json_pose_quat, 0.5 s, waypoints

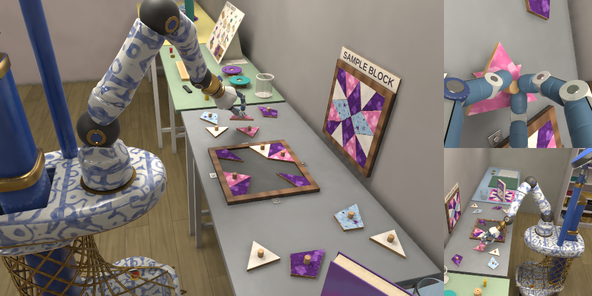R 550 254 93, 67 27 -69, 63 -69 36, 9, tips 0 -15 146, 7 4 143, -12 8 146. Base. Camera 166 -861 685, 23 81 -55, 97 -26 2
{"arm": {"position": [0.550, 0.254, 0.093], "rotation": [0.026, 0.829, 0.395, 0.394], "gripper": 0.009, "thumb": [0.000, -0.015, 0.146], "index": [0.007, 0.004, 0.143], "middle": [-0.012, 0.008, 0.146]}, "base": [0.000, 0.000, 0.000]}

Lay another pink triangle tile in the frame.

{"arm": {"position": [0.522, 0.166, 0.092], "rotation": [0.136, 0.907, 0.147, 0.371], "gripper": 0.000, "thumb": [0.000, -0.011, 0.144], "middle": [-0.008, 0.002, 0.144]}}
